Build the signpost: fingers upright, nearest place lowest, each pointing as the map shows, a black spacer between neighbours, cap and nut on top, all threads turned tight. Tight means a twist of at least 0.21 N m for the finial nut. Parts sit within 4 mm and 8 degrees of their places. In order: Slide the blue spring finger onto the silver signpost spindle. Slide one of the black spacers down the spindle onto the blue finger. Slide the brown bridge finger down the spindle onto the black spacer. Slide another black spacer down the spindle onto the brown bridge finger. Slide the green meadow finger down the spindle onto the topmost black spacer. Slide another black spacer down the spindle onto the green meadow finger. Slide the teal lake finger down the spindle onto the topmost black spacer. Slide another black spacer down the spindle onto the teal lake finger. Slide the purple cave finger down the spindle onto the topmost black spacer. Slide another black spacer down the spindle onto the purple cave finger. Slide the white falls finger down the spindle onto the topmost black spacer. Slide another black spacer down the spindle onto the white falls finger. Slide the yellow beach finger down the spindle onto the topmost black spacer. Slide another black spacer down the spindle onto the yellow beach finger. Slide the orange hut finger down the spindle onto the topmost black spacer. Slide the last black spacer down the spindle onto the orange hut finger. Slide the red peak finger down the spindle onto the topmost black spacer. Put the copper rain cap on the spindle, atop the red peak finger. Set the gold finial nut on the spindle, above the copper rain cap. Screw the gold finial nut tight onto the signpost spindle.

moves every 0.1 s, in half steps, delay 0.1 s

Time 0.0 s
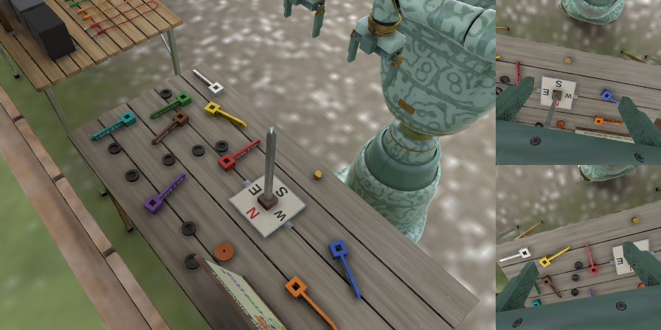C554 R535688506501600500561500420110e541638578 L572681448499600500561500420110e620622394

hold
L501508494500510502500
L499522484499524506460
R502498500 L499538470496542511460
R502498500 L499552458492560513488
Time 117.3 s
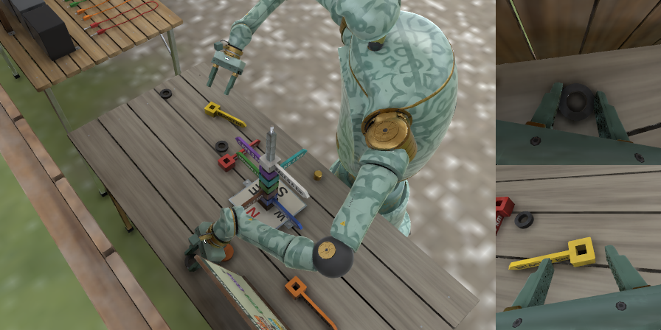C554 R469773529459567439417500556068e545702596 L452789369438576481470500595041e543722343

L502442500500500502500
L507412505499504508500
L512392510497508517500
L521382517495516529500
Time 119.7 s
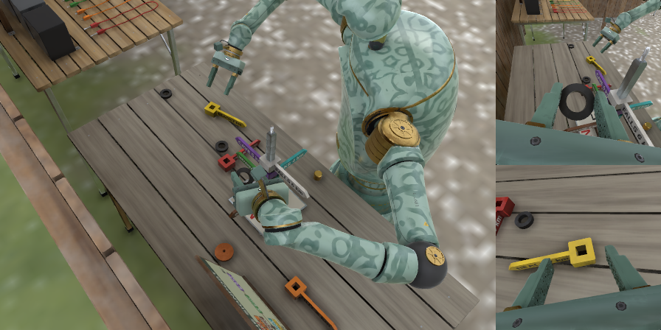C554 R469773528459567439417500556068e545702596 L495700389468543584595513530041e580698329

L550434593469514483500
L548446595469508483500e419446525
L546462592469504485500e422440531
L536494573476500488500e446454527
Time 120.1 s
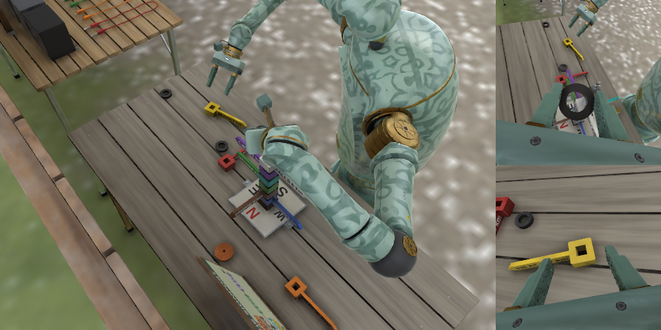C554 R469773528459567439417500556068e545702596 L506686410484566573598505517041e562689332

L525524551482500491500
L512542524
L505550507
L502550500
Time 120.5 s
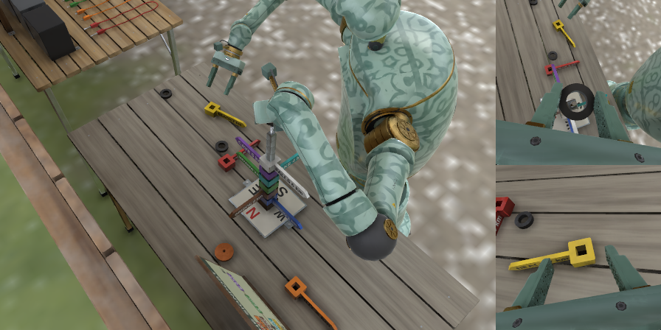C554 R469773528459567439417500556068e545702596 L511690422489577563599501516041e554683336

L500542498
L500524500
hold
hold
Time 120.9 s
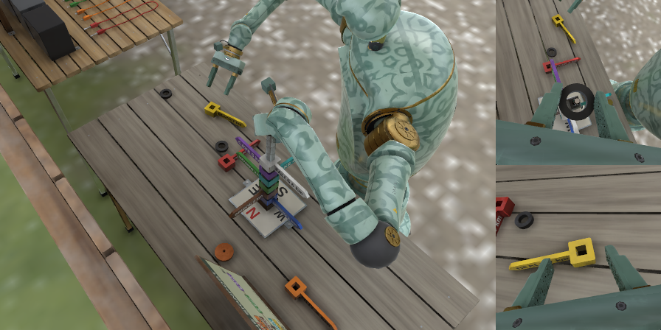C554 R469773528459567439417500556068e545702596 L511698422489576564599501516041e556687334

hold
R492520489 L502516498
R486542478 L500538498
R486560478 L500564498
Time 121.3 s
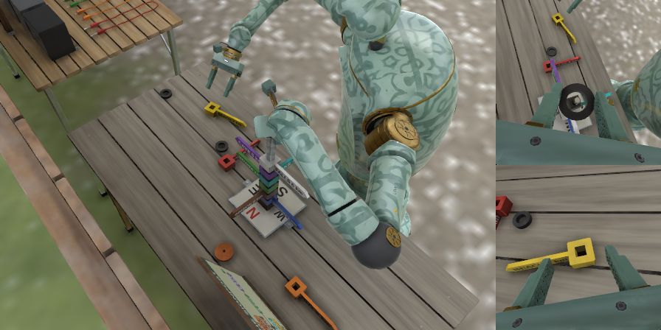C554 R467776527459567439417500556068e544703595 L511701422489576564599501516041e557687334

R492568487 L500582500
R497556494 L502594500
R500536500 L502594500
R502518500 L502572500
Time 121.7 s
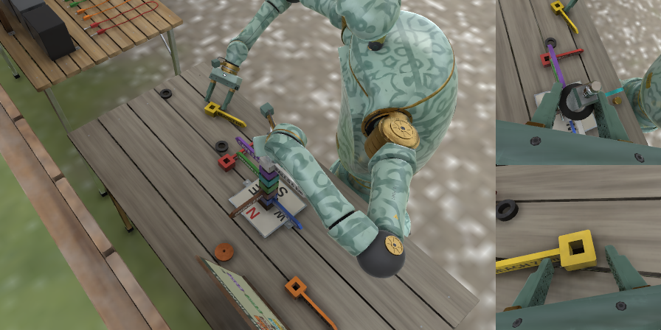C554 R466789524459568439417500556068e539711591 L511720422489576564599501516041e560693332

R502506500500500500460 L502546500498500500526
R500498502500500500460 L502522500
R500498502500500500460
R500498500500502500490
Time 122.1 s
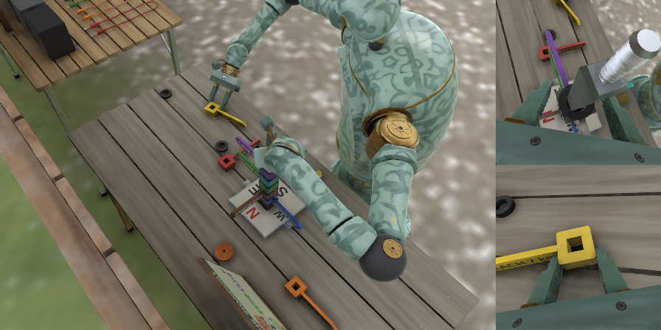C554 R466790525459568439417500556043e539713591 L511729422489577563599501516067e562696332

R500498500500502500490
R500500500500500500490
hold
hold
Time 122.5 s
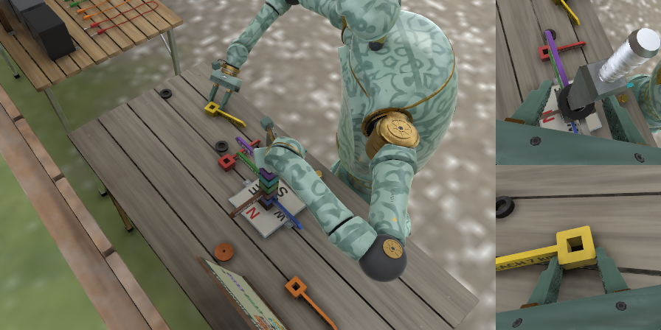C554 R466790525459568439417500556043e539713591 L511729422489577563599501516067e562696332

hold
hold
R502476500 L503480483
R502448500e501456508 L506458465
R503416491500496502500 L511442441
